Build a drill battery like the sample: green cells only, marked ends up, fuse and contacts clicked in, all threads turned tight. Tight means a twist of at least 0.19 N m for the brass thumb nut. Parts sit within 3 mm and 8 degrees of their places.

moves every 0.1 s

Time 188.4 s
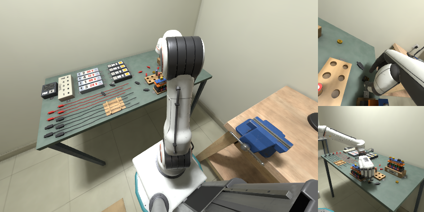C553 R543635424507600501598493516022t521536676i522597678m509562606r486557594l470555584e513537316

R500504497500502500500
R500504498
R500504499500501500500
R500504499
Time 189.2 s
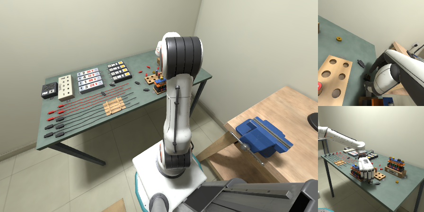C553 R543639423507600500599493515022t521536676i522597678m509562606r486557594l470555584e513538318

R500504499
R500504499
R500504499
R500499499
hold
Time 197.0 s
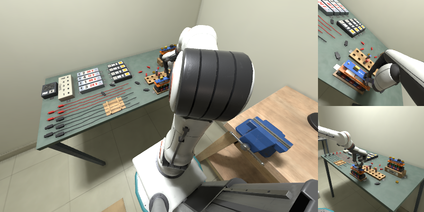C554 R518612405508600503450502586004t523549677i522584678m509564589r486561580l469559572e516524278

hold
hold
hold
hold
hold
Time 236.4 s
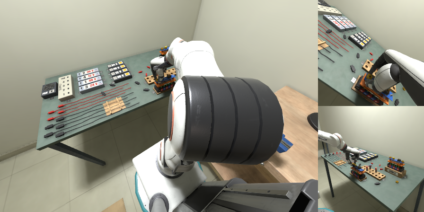C554 R497614393496600507446492584007t521546676i522586677m510562591r486558581l469558573e515525264

hold
Rm500502498r499502499l500501499
hold
Rr499502499
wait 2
Rt501512497i502489497m500500501r500499501l500500501
Rt500499500i500502500m500500503r500499503l500499502
Rt499495500i501505500m500499504r500499503l501499503
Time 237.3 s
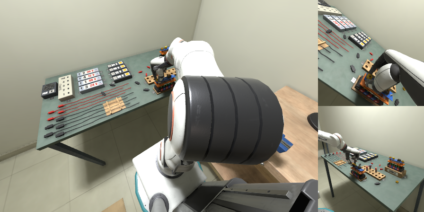C554 R497614393496600507446492584009t521545677i522587678m510564590r485560581l468559573e515525264

Rt494497500i505503500m500499504r500499503l501499503
Rt488501500i512499500m500500503r500499503
Rt484506500i515494500m500500503l501500502
Rt487508500i512492500r500500502
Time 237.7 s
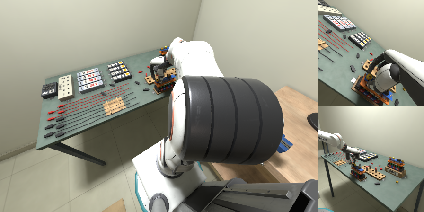C554 R497613393496600507446492584010t509544677i535588678m510563594r486559585l469558576e515525264

Rt496510500i504491499m500500502r500500502l501500502
Rt506513499i496488497
Rt512515498i493485496m500500501r500500501
Rt514510499i494490497m500500501r500500501
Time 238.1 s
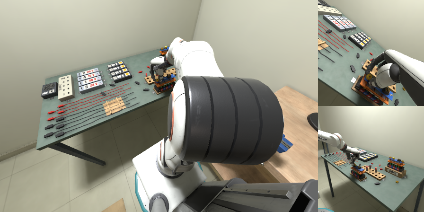C554 R497613393496600507446492584000t505553677i538579677m510563596r486559587l469558578e515525264

hold
Rt513509498i494491496l500500501
Rt513510497i494490495m500500501
Rt515511497i494490495
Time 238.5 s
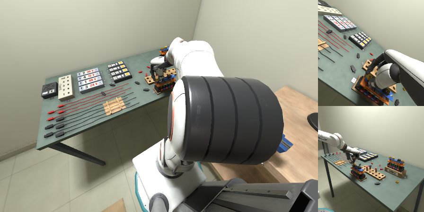C554 R496613392496600507446492583000t507551677i534580678m510563597r486559588l469558579e515525264

Rt516512496i493489495r500500501
Rt517513496i493489495
Rt514514495i494487495
hold
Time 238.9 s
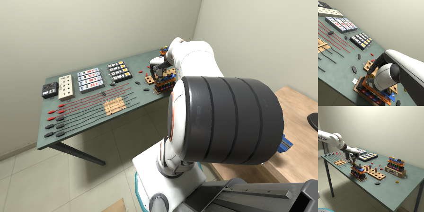C554 R496613392495600506445492583001t519550676i527582677m510563598r486559588l469558579e515525264

Rt501495500i495504500
Rt499492501i496509501
Rt499491501i497511501
Rt497493501i501509501
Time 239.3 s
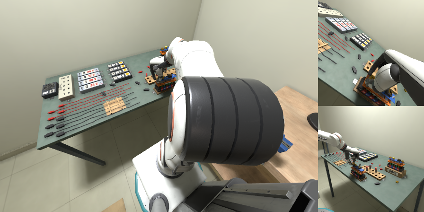C554 R496613392495600506445492583008t521545676i524585677m510563598r486559588l469558579e515525264

Rt490498500i508504501
Rt485505500i514496500
Rt485508500i514492500
Rt492509500i507491500
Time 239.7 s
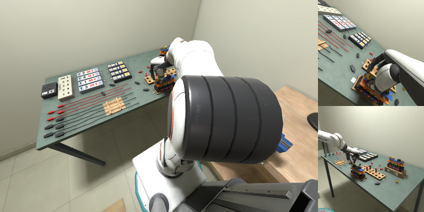C554 R497613393496600507446492584008t506546677i537586678m510563598r486559588l469558579e515525264

Rt502511499i499489498
Rt510514498i493486496
Rt512515498i493486496
Rt513509499i495490497
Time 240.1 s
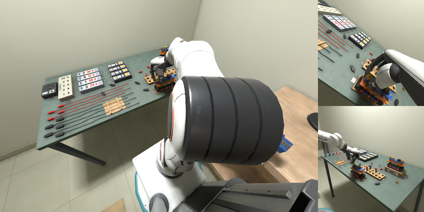C554 R497613393496600507446492584000t506553677i537578677m510563598r486559588l469558579e515525264

Ri495491496
Rt514509498i494491495
Rt514511497i493490495
Rt516511496i493489495
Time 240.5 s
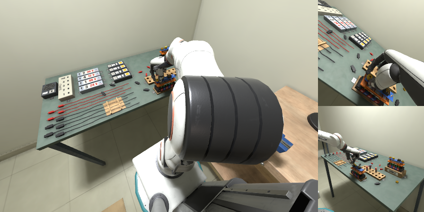C554 R496613392496600506445492583001t507550677i533581678m510563598r486559588l469558579e515525264

Rt517513496i494489495
Rt514514495i494488494
Rt509514495i495488495
Rt506513496
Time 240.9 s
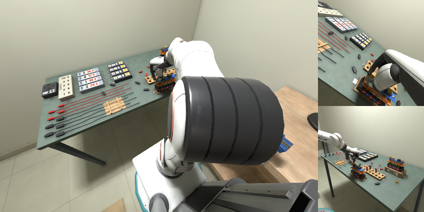C554 R495613392495600506445492583000t522551676i526581676m510563598r486559588l469558579e515525264

Rt500507498i498493498
Rt497495500i498506501
Rt496488501i498513502
hold
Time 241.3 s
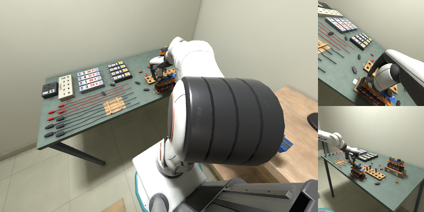C554 R495613392495600506445492583000t525552674i524579675m510563598r486559588l469558579e515525264

hold
hold
hold
Ri500501500
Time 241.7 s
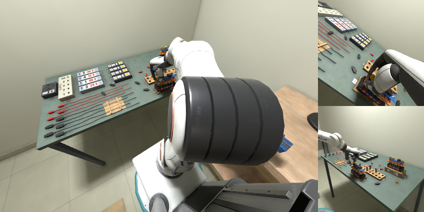C554 R495613392495600506445492583012t521541676i524585676m510563598r486559588l469558579e515525264

Ri498504501m500500503r500499502l500499501
Ri498508503m499499507r500500503l500500502
Ri496509503m499499507r500500503l500500502
Ri495510503r500500503l500500502
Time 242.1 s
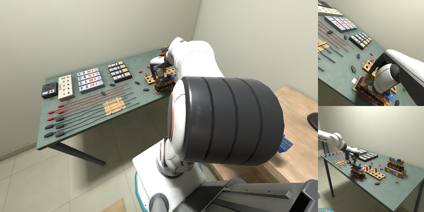C554 R496613392495600507445492583013t521541676i524588677m509562603r486559591l469558581e515525264

Ri498502500r500499502
Ri500499500l501499501
Rr500499501l501499501
hold
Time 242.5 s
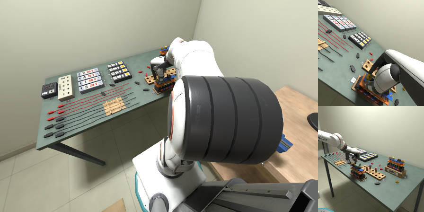C554 R497613393496600507446492584015t521541676i522592678m509562606r486558593l469557583e515525264

Rl501499501
hold
Rl501499501
hold
Rt501497500i500503499
R500499499t501496500i500505499
R501498498
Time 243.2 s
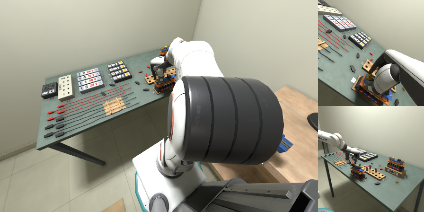C554 R497613392496600507446492584019t522538676i522594678m509562606r486557594l470555584e515525264

Rt500498500
hold
hold
Ri500502500
Rt500504500i500497500
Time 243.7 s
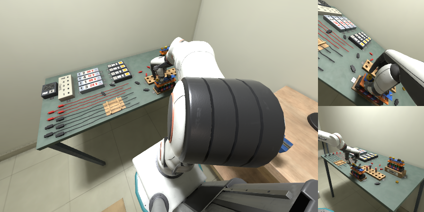C554 R497613392496600507446492584022t522537676i522597678m509562606r486557594l470555584e515525264

Ri499497500
hold
Rt499503500i499497500
Ri500497500
Rt500503500i500496500
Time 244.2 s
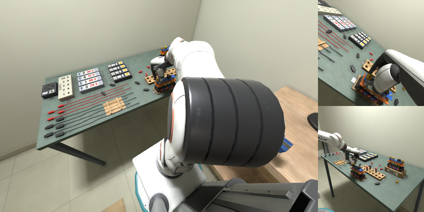C554 R497613392496600507446492584015t521542676i521593678m509562605r486557594l470555584e515525264

Rt500503500i500496500
Ri500496500
Rt500498500i500496500
Ri500496500
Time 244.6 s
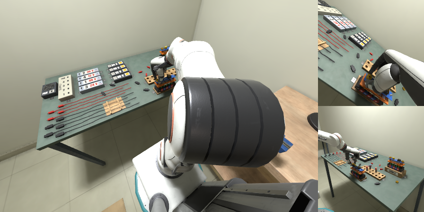C554 R497613392496600507446492584011t521543676i522589678m509562605r486557594l470555584e515525264

Ri500496500
Rt500502500i500498499
Rt501508499i501493498m500500497r500500497l500500498
Rt501514497i502488496m500499495r500500496l501500496
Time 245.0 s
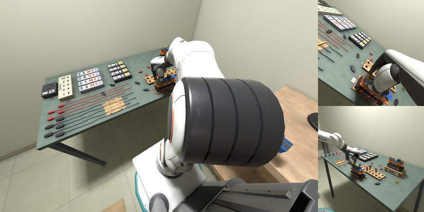C554 R497613392496600507446492584009t521544676i522586678m509562604r486557592l470556583e515525264

Rt501513497i502487496m500500495r500500496
Rt501514497i502486496m500500495r500500496l501501496
Rm500500496r500500496l501501496
Rt501513496m500500496r500501496
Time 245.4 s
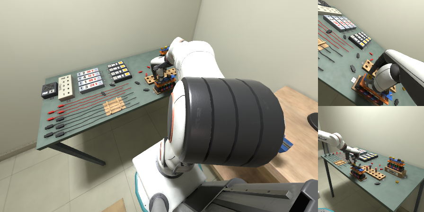C554 R497613392496600507446492584008t521545676i522586678m509562598r486557587l470557578e515525264

Rm500500496r500501496l500501497
Rm500500496r500501496l500501497
Rm500500496r499501496l500501497
Rm500500496r499501497l500501497
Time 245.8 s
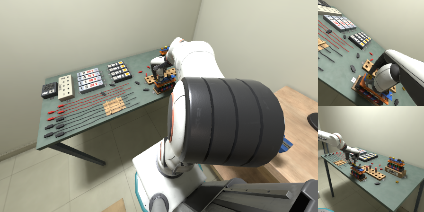C554 R497613392496600507446492584008t522545676i522586678m509563593r486558582l470558574e515525264

Rm500501496r499501497
hold
Rm500501498r500502499l500501499
hold
hold
Rr500502499
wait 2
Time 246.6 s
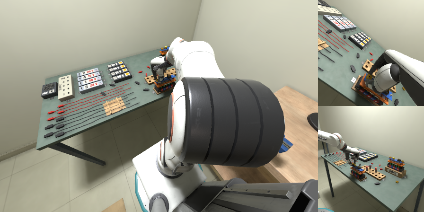C554 R497613392496600507446492584009t522545676i522586678m509564589r486561579l469560572e515525264

Ri502487496m500500501r500499501l500500501
Rt500500499i500500499m500500503r500499502l500499502
Rt499495500i500505500m500499504r500499503l501499503
Rt495496500i505504500m500499504r500499503l501499503
Rt488500500i511500500m500500503r500499503
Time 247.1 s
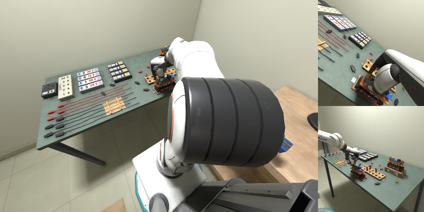C554 R497613392496600507446492584014t518541676i525590678m509563594r486560583l469558575e515525264

Rt484506500i515494500m500500502r500500503l500500502
Rt486509500i513492500m500500502r500500502
Rt495510500i505491499m500500502r500500502l501500502
Rt505512499i497488498
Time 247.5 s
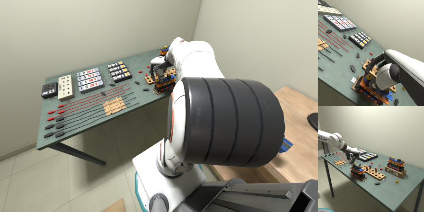C554 R497613392496600507446492584002t503550676i540582678m509563596r486559586l469558577e515525264

Rt512514498i493485496m500500502
Rt514509499i494490497r500500501
hold
Rt513509498i494490496l500500501
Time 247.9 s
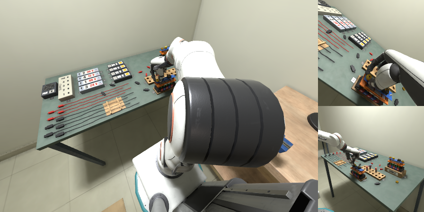C554 R497613392496600507446492584000t508551677i536579678m509563598r486559587l470558578e515525264

Rt513510497i494490495
Rt514511497i494489495
Rt515512496i494488495m500500501r500499501
Rt515513496i494487495
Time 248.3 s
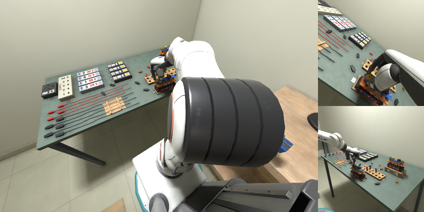C554 R497613392496600507446492584005t513547676i529584678m509563598r486559588l469558579e515525264

Rt514514495i495486495
Rt512516495i497485495
Rt503499499i497501499
Rt501497499i499503499
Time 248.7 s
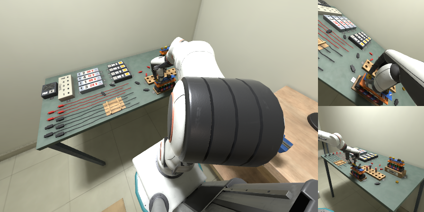C554 R497613392496600507446492584009t521545676i522587678m509563599r486559588l469558579e515525264

Rt500495500i500505500
Rt497497500i502503500
Rt490500500i508501500
Rt485505500i514496500
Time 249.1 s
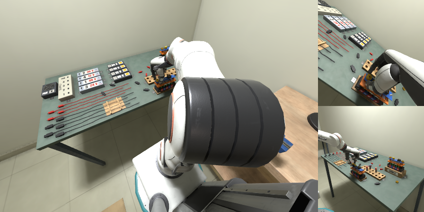C554 R497613392496600507446492584013t514542676i528590678m509563599r486559588l469558579e515525264

Rt485508500i515492500
Rt492509500i509491500
Rt502511499i500490498
Rt509514498i493486496
